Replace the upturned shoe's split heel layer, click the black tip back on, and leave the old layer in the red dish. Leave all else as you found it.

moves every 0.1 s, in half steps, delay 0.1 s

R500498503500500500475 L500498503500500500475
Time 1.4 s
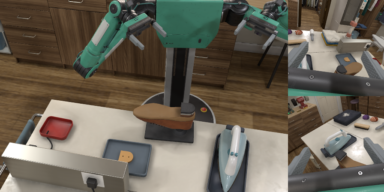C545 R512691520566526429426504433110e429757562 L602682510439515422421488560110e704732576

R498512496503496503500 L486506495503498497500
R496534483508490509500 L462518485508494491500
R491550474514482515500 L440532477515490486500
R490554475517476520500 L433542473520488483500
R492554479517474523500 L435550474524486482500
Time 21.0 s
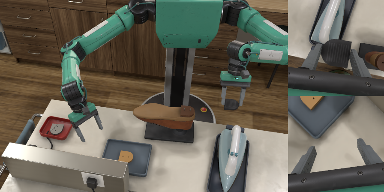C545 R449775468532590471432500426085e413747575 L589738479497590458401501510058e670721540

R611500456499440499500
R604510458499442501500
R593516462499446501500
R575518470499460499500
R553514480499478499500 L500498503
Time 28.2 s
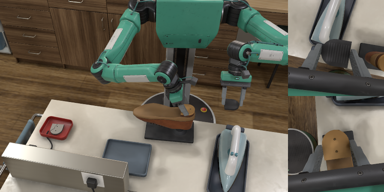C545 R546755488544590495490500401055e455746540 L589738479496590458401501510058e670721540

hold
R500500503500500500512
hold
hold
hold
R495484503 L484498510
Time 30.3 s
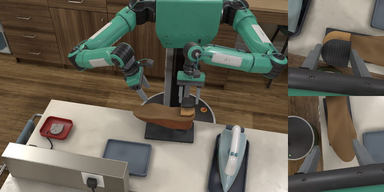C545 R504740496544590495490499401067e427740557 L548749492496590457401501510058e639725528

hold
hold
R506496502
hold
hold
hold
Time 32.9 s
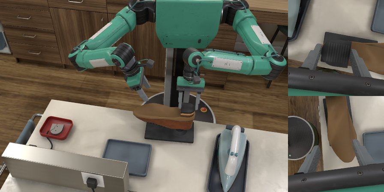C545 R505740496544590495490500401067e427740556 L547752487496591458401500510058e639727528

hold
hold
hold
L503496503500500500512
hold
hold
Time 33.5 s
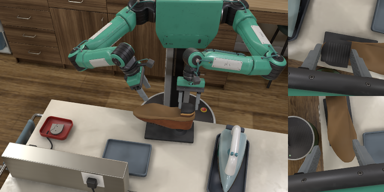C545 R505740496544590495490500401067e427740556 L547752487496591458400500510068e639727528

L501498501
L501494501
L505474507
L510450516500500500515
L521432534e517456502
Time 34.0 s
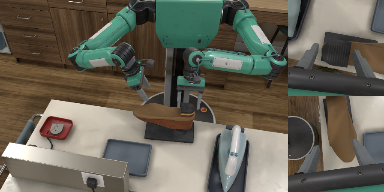C545 R505740496544590495490500401067e427740556 L548750487496591458401500510070e639726528

L530426551e533436508
L534434555e538432512
L533448550e535434515
L525464538e528450514
L516474527e516470509
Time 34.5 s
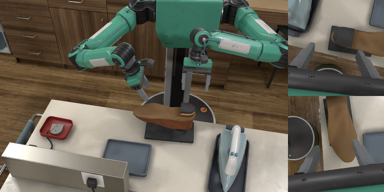C545 R505740496544590495490500401067e427740556 L554734498496591458400500510085e646710530

L508486515e506494502
L505494507
hold
hold
hold
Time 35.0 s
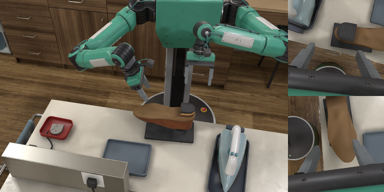C545 R505740496544590495490500401067e427740556 L557731502496591458401500510085e649707531

hold
hold
hold
hold
hold
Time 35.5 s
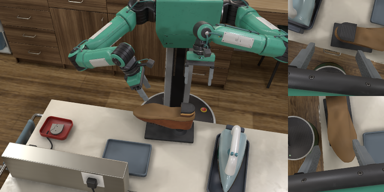C545 R505740496544590495490500401067e427740556 L557731502496591458401500510085e649707531

hold
hold
hold
hold
hold
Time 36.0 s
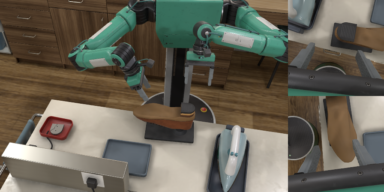C545 R505740496544590495490500401067e427740556 L557731502496591458400500510085e649707531

done
